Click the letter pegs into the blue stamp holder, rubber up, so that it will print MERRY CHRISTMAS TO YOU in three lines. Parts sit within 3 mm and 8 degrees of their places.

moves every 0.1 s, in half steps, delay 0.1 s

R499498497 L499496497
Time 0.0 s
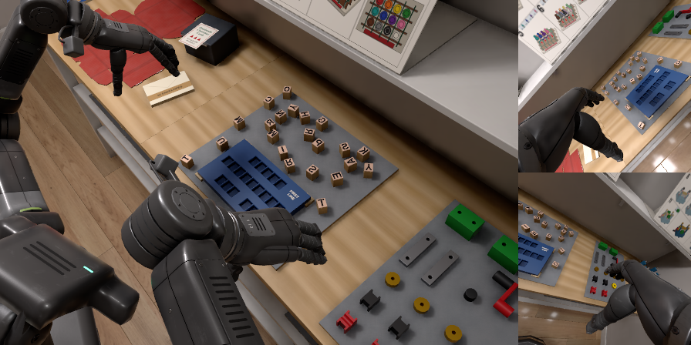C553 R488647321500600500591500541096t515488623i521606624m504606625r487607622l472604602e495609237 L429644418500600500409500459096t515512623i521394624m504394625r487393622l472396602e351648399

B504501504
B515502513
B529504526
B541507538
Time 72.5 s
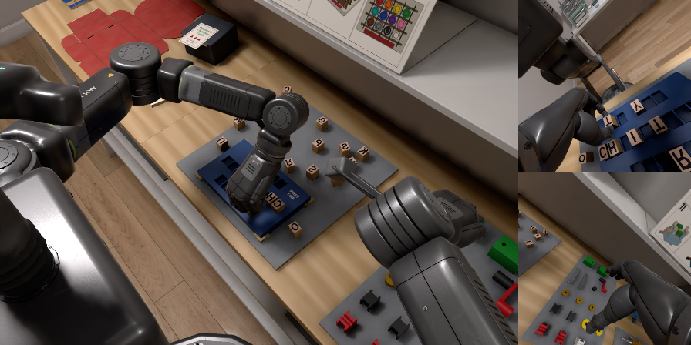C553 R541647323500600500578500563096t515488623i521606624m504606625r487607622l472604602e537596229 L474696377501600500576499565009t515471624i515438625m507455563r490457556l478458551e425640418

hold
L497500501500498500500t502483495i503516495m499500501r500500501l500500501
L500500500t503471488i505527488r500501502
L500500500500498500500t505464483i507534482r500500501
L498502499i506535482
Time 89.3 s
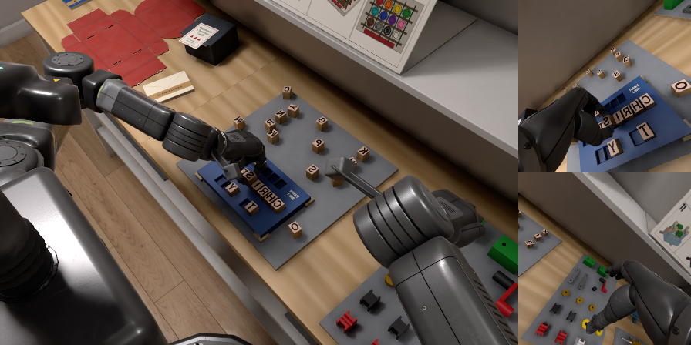C553 R541647323500600500578500563096t515488623i521606624m504606625r487607622l472604602e537596229 L474696395499600500423499436009t516470624i515438625m507455563r490457556l478458551e389645423

hold
hold
hold
Lt501483495i502516495m500500502r500501501l501500501
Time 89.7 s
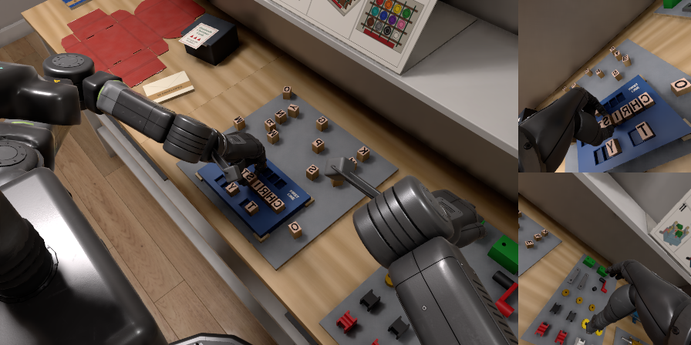C553 R541647323500600500578500563096t515488623i521606624m504606625r487607622l472604602e537596229 L474697395499600500423499436009t516470624i515438625m507455563r490457556l478458551e389645423

L498500499500498500500t503471488i505528488r500501502
Lt504464483i507535483r500500501
L498502499i507535482m499500500
L498506499m500500499r500499499l500500499
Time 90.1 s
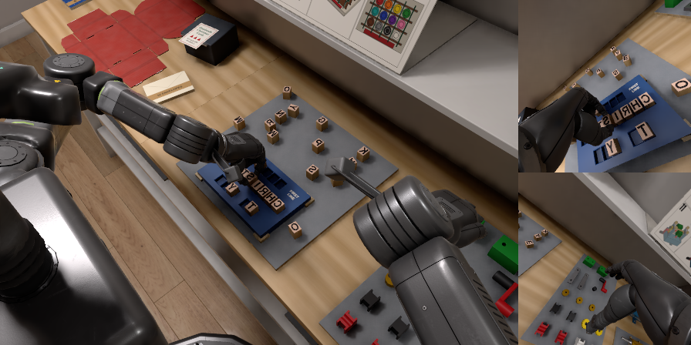C553 R541647323500600500578500563096t515488623i521606624m504606625r487607622l472604602e537596229 L474697395499600500424499435006t516468623i516438625m507455564r490457557l479458552e389645423

L497512501
L497516501m500500499
L497518501
L497518501
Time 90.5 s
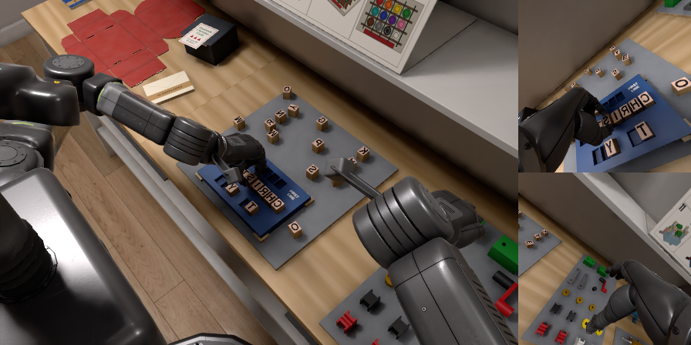C553 R541647323500600500578500563096t515488623i521606624m504606625r487607622l472604602e537596229 L474698395499600500424500435006t516468623i516438625m507455563r490457556l478458551e389646422

L497516501
L497512501
hold
hold
L497506501t502482494i503519493
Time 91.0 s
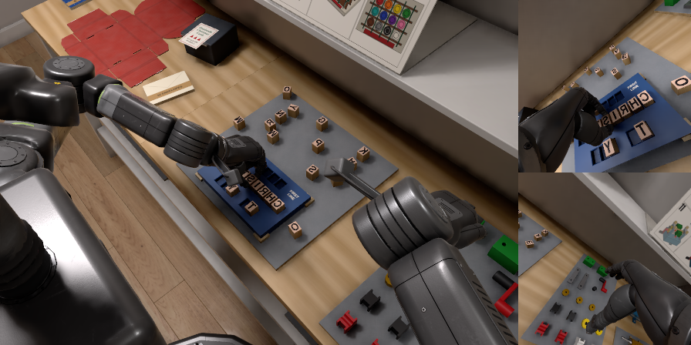C553 R541647323500600500578500563096t515488623i521606624m504606625r487607622l472604602e537596229 L474699395500600501424500435006t516468623i516438625m506455563r490457556l478458551e388646422

L498500499t500499500i500501500
L500500500t500501500i500499500
Lt500501500i500499500
Lt500501500i500499500
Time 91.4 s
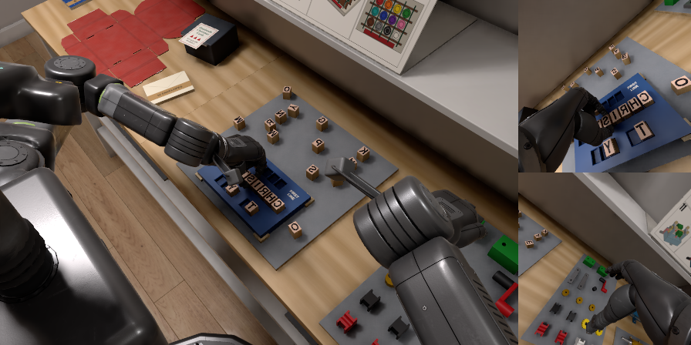C553 R541647323500600500578500563096t515488623i521606624m504606625r487607622l472604602e537596229 L474699395499600500424499435010t515471624i515436625m506455563r490457556l478458551e389646422

L498496499t500502500i500498500
L498478499i500498500
L503462499500498500500t500500499i500500499
L513462501500490500500i500501500m500500502r500501501l500501501e527484506
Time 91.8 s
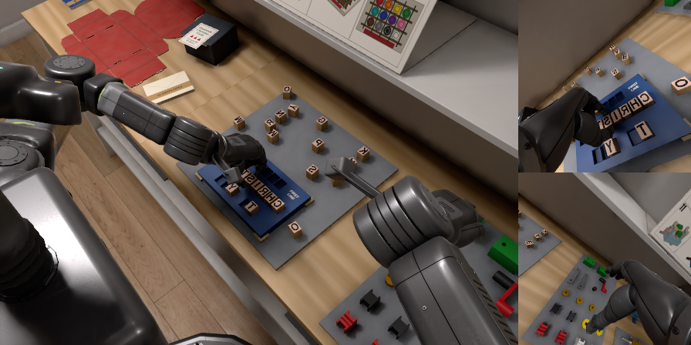C553 R541647323500600500578500563096t515488623i521606624m504606625r487607622l472604602e537596229 L474695395499600500424499435012t515472624i515434625m506455563r490457556l478458551e389645423

L530472503500480500500t500499500m500501505r500500503
L551482508500466500500t500500501m500503505r500501504l501502505
L571486512500452500500m500501506r500501503l501501504
L592490515502438501500r500503504l501502504
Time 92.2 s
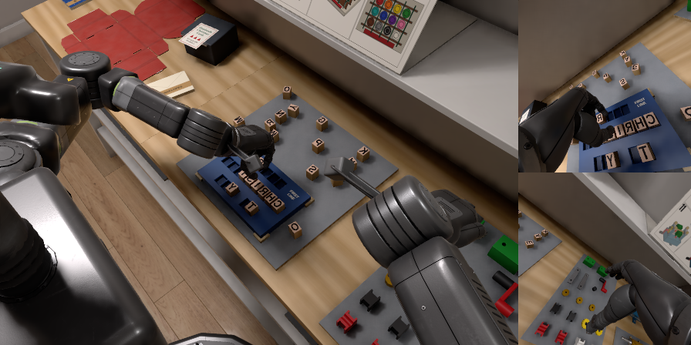C553 R541647323500600500578500563096t515488623i521606624m504606625r487607622l472604602e537596229 L483691396499600499440499420010t515472624i515435625m506458568r490458560l479460555e404646422

L608492516503430499500m500499504r500502504l500500504
L613496515503424499500m500499503r500501505l500500504e649508446
L612498517501422498500m500500502r500500502e644482438
L606500515501426498500m500500502r500500502e632458436
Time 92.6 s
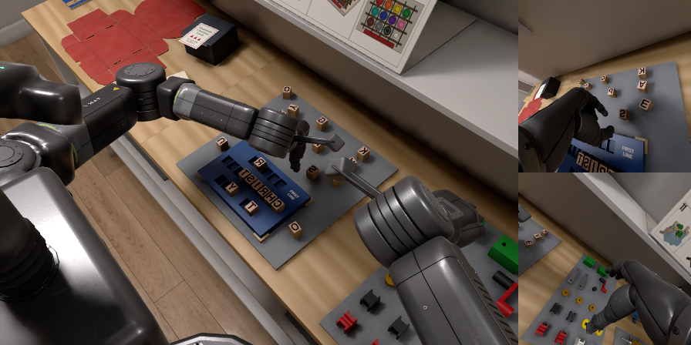C553 R541647323500600500578500563096t515488623i521606624m504606625r487607622l472604602e537596229 L506691400499600499488499401011t515471624i515435625m507456572r490460565l479461559e433647412

L599502516503432499500m500500502e622448428
L586504514503440499500e607452422
L575502514502448497500e591464418
L553504511502462497500e564482430
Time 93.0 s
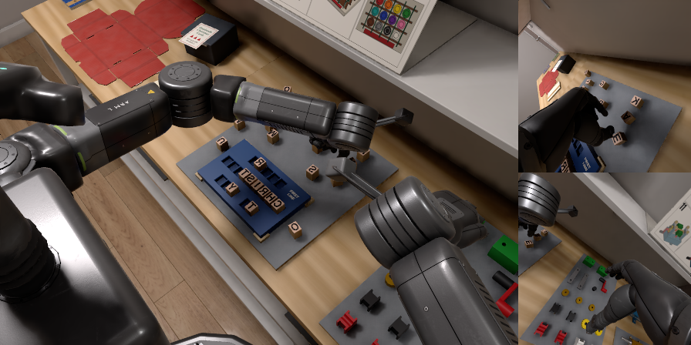C553 R541647323500600500578500563096t515488623i521606624m504606625r487607622l472604602e537596229 L524692403499600500531500405011t515471624i515435625m507457574r490460566l479461560e456638397

L530510508501478498500e540496449
L511512504501490498500
L503508502
L497504501
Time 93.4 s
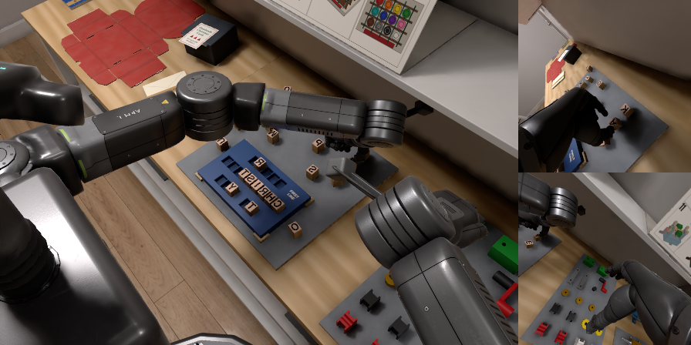C553 R541647323500600500578500563096t515488623i521606624m504606625r487607622l472604602e537596229 L529694404500600500541500409011t515471624i515435625m507456574r490460566l479461560e461638390

hold
hold
hold
L497512501
L496526503
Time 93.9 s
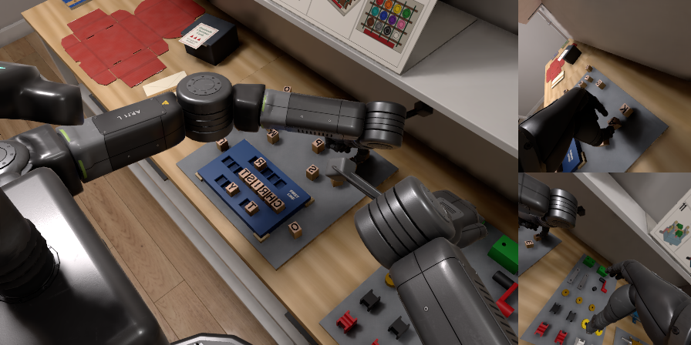C553 R541647323500600500578500563096t515488623i521606624m504606625r487607622l472604602e537596229 L529695404500600500540500409011t515471624i515435625m507456574r490460566l479461560e461638390

L496530503
L497522501500498500500t500498500i500503500
L498510499t500496500i500505500
L498504499
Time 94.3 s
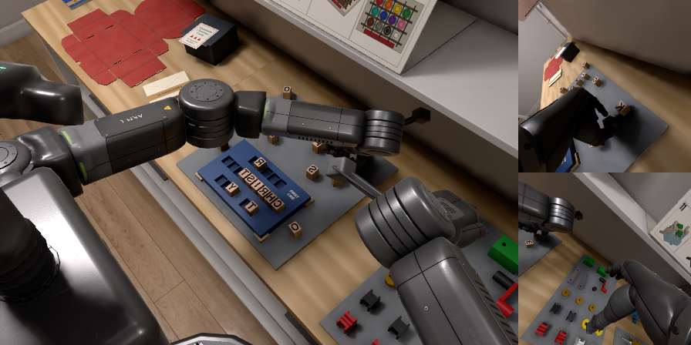C553 R541647323500600500578500563096t515488623i521606624m504606625r487607622l472604602e537596229 L529700404500600500541500409008t515470624i516437626m507456574r490460566l479461560e461641388

Lt499496500i500505500
Lt500499499i500503499
Lt500494498i501507498m500500498r500500498l500500498
L497494501t501492498i502508497m500500497r500500497l501500497
